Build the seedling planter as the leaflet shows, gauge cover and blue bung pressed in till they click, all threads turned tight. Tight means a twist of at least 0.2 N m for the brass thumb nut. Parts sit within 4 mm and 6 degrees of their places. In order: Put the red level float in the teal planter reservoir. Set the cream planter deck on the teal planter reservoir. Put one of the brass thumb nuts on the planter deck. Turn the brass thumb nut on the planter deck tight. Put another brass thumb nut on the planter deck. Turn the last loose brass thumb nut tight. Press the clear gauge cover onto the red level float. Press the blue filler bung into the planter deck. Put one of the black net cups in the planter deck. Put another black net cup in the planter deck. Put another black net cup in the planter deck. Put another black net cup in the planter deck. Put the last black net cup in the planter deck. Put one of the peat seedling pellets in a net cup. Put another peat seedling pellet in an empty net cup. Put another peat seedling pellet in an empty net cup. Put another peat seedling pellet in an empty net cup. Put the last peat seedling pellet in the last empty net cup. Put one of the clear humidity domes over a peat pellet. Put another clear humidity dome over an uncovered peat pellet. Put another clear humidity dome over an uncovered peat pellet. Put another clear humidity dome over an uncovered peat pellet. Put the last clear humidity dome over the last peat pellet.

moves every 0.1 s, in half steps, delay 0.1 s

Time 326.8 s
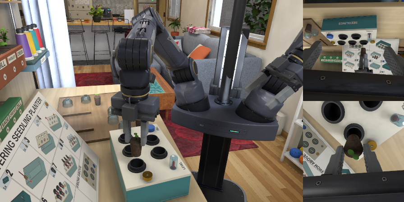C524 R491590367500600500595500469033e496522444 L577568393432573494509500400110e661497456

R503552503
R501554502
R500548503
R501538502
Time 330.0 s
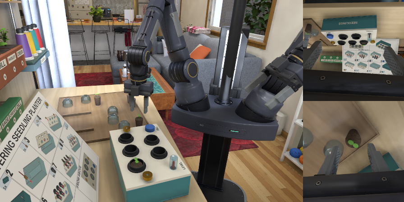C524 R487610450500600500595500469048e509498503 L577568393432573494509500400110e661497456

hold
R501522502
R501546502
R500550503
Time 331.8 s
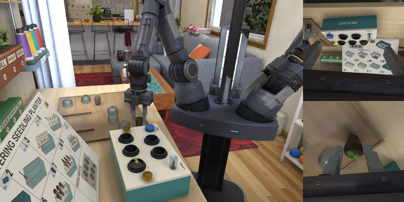C524 R487619450500600500595500469038e502500497 L577568394432573494509500400110e661497456

hold
R501500502500500500497
hold
hold
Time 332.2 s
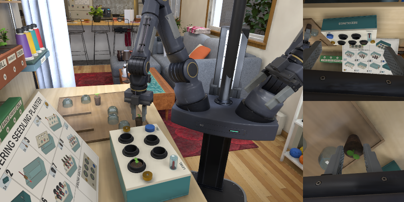C524 R487619450500600500595500469033e502500497 L577568394432573494509500400110e661497456

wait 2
R500470503
R501438502
R502412496
R505406485
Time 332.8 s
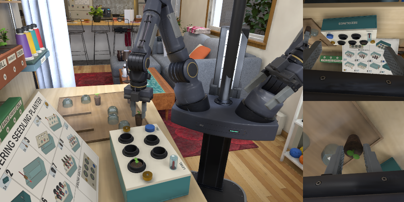C524 R487611450500600500595500469033e509497503 L577568394432573494509500400110e661497456

R512416458
R521436432
R525464413
R527482403
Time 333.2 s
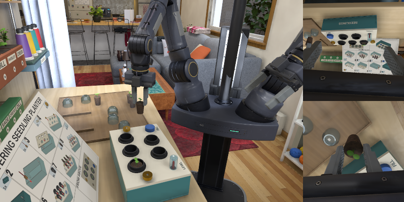C524 R490597442500600500595500469033e511497505 L577568394432573494509500400110e661497456

R529490399
R529490399
R529490401e456524422
R529490401
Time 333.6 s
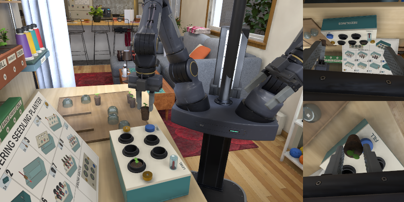C524 R496593419500600501595501469033e499501487 L577568393432573494509500400110e661497456

R527490400
R529490401
R527488400
R527488406
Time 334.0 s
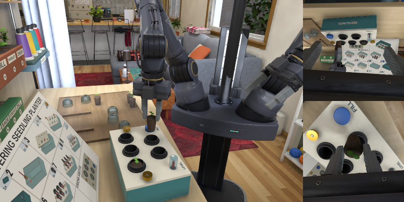C524 R501592400500600501595500469033e496506473 L577568393432573494509500400110e661497456

R523490420
R520494438
R511496467
hold
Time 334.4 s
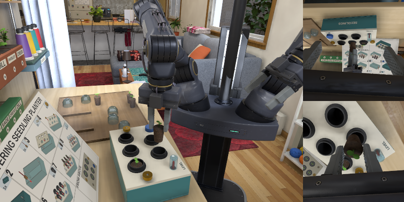C524 R507590382500600501595500469033e497513457 L577568393432573494509500400110e661497456

R498498501
hold
R500502503
R500518503
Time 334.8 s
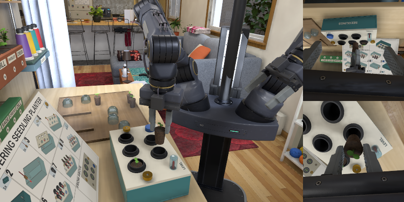C524 R507590381500600501595500469033e497513457 L577568394432573494509500400110e661497456

R500538503
R500552503
R500552503
R501548502
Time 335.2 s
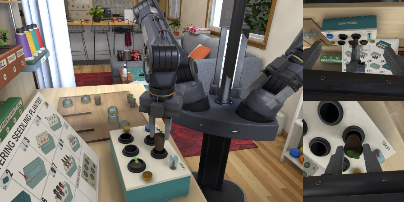C524 R507597381500600501595500469033e496514455 L577568393432573494509500400110e661497456

R501540502
R501530502
R500522503500500500511
R500512503
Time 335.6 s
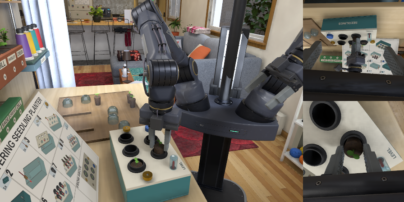C524 R507606382500600501595500469033e495517452 L577568393432573494509500400110e661497456

hold
hold
hold
hold
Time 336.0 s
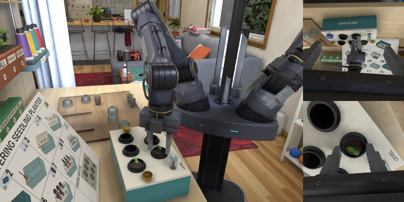C524 R507607382500600501595500469044e495517452 L577568394432573494509500400110e661497456

hold
hold
R498470507e496494514
R493444519500500500504
R479448555499502498500
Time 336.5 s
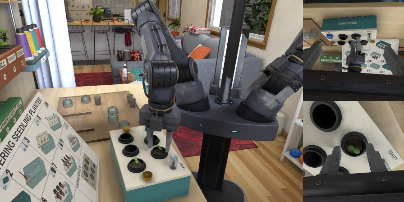C524 R506602383500600501595500469044e494515455 L577568393432573494509500400110e661497456

R465476591500506500500
R452496613500508500500
R450506617500508500500
R451512618500508500500
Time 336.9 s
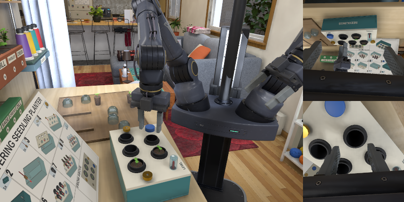C524 R497600403500600500594500465048e494507474 L577568394432573494509500400110e661497456

R455512620500508500500
R458510620500508500500
R462510622500508500500
R465512625503508500500
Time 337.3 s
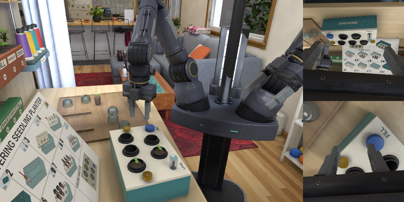C524 R488602428500600499591500460048e500501493 L577568394432573494509500400110e661497456

R469512627503508500500
R473512626500508500500
R478512625500508500500
R479512626501508502500
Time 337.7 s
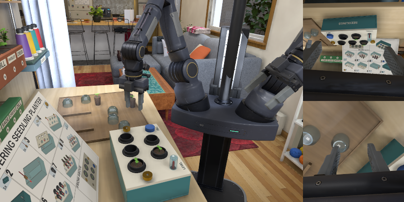C524 R482605451500600500589500455048e509497503 L577568394432573494509500400110e661497456

R483510625503506500500
R485510626502506499500
R486512628500506500500
R486512625501506502500
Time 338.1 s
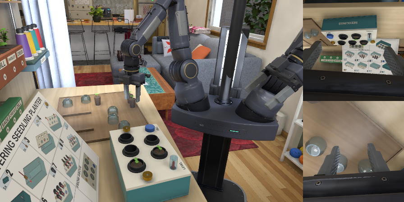C524 R478608479501600500587499450048e524495511 L577568394432573494509500400110e661497456

R489510623501506502500
R492508602503506500500
R494506573
R495504541503502500500
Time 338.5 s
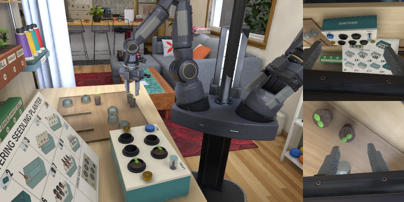C524 R476609499500600500585500447048e529494512 L577568394432573494509500400110e661497456

hold
R500500503
R500500500500500500500
hold
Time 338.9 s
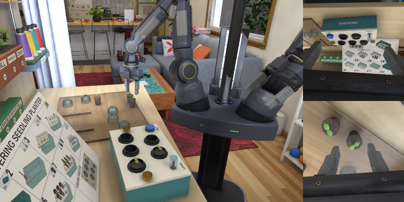C524 R475610502500600501584500446048e528494511 L577568394432573494509500400110e661497456

hold
hold
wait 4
R500522497
R502546496
